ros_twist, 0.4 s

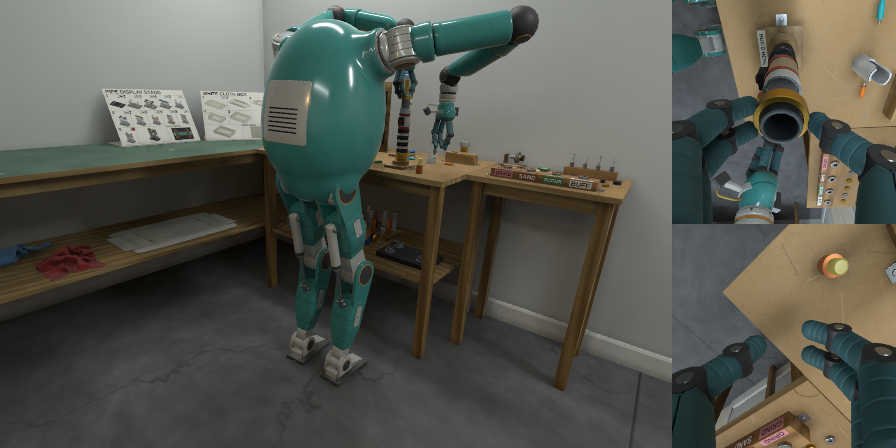R 316 -266 898, -1 0 -100, 62 79 -1, 28, tips 0 -23 145, 12 22 147, -12 22 147. L 378 -69 1068, -1 -13 -99, 99 -12 1, 38, tips 0 27 145, 12 -28 146, -12 -28 147. Base. Camera -1064 -870 1074, 75 58 -32, 63 -78 3

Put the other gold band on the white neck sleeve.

right_twist: {linear: {x: 0.000, y: 0.000, z: 0.000}, angular: {x: 0.00, y: 0.00, z: 0.00}}
right_gripper: {position: 0.028}
right_thumb: {thumb_x: 0.000, thumb_y: 0.000, thumb_z: 0.000}
right_index: {index_x: 0.000, index_y: 0.000, index_z: 0.000}
right_middle: {middle_x: 0.000, middle_y: 0.000, middle_z: 0.000}
left_twist: {linear: {x: -0.001, y: 0.000, z: -0.072}, angular: {x: 0.00, y: 0.00, z: 0.00}}
left_gripper: {position: 0.023}
left_thumb: {thumb_x: 0.000, thumb_y: 0.015, thumb_z: 0.004}
left_index: {index_x: 0.000, index_y: -0.006, index_z: 0.002}
left_middle: {middle_x: 0.000, middle_y: -0.010, middle_z: 0.003}
cmd_vel: {linear: {x: 0.000, y: 0.000}, angular: {z: 0.000}}
